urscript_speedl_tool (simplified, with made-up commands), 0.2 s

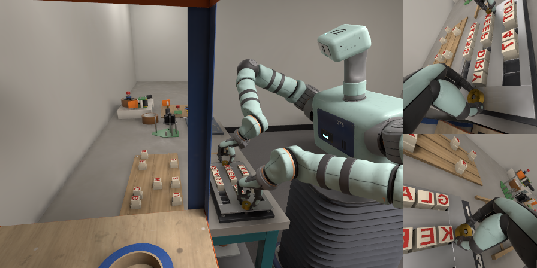R 103 433 785, 0 100 0, -81 0 59, 12, tips 14 23 104, 13 56 105, 6 37 53. L 141 433 535, 0 100 0, 79 0 -62, 11, tips 13 -23 104, 13 -57 105, 6 -38 53. Base. Camera 470, 1 37 93, 100 -2 0

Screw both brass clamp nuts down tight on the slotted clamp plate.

right: speedl(in_tool([0.001, -0.001, -0.001, 0.00, 0.00, 0.13]), a=5)
right: rq_move(255)
right: set_thumb([-0.005, -0.035, 0.008])
right: set_index([-0.005, 0.033, 0.006])
right: set_middle([0.000, 0.000, 0.000])
left: speedl(in_tool([0.001, -0.002, -0.001, 0.01, -0.01, 0.14]), a=5)
left: rq_move(255)
left: set_thumb([-0.001, 0.043, 0.010])
left: set_index([-0.009, -0.053, 0.014])
left: set_middle([0.000, 0.002, 0.008])
set_base([0.000, 0.000, 0.00])
